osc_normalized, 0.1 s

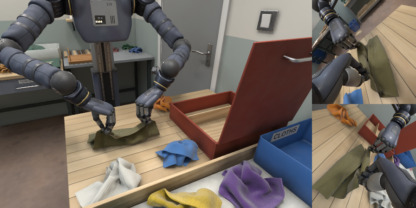R 551 -122 894, 6 0 -100, 4 100 0, 0, tips 15 41 124, 22 52 126, 4 48 126, -12 47 122, -28 49 109. L 551 39 895, 6 0 -100, -6 100 -1, 0, tips 13 -41 125, 21 -51 126, 7 -51 126, -13 -47 122, -28 -49 110. Base. Camera 1165 -195 1304, -81 37 -46, 41 91 1

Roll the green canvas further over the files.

[-0.064, 0.000, -0.006, 0.005, 0.018, 0.000, 1.00, 0.000, 0.000, 0.000, 0.000, 0.000, 0.000, 0.000, 0.000, 0.000, 0.000, 0.000, 0.000, 0.000, 0.000, 0.000, -0.068, -0.001, -0.009, 0.006, 0.016, 0.000, 0.99, 0.000, 0.000, 0.000, 0.000, 0.000, 0.000, 0.000, 0.000, 0.000, 0.000, 0.000, 0.000, 0.000, 0.000, 0.000, 0.000, 0.000, 0.000]
